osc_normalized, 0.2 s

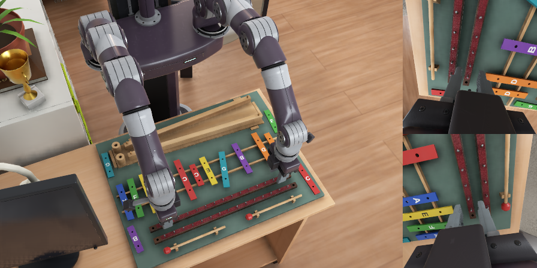R 598 -196 64, 0 0 -100, 100 0 0, 32. L 598 177 61, 0 0 -100, -100 0 0, 32. Base. Camera 1063 -299 1189, -51 23 -83, 40 92 1

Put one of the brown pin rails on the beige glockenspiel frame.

[-0.001, 0.001, -0.009, 0.008, -0.012, 0.005, 0.45, 0.005, 0.000, -0.005, -0.006, -0.006, -0.004, 0.45, 0.000, 0.000, 0.000]
